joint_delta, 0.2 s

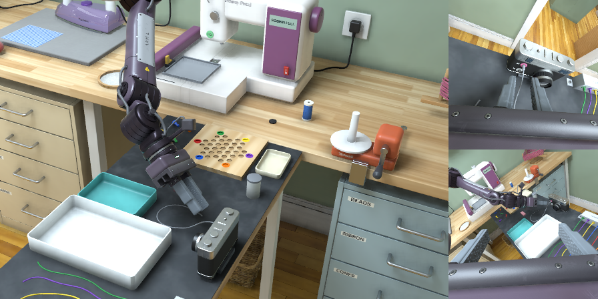R joints 9 55 9 138 -69 23 -94, 360 -86 1119, 13 91 -40, 92 -26 -29, 110. L joints 13 73 -59 115 14 -38 -80, 505 298 836, 80 1 -59, 29 -88 37, 23. Torso joints 735. Camera 1125 -340 1579, -54 62 -56, 74 67 3

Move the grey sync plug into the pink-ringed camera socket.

R500500499500500500500500 L477563498575528480510540
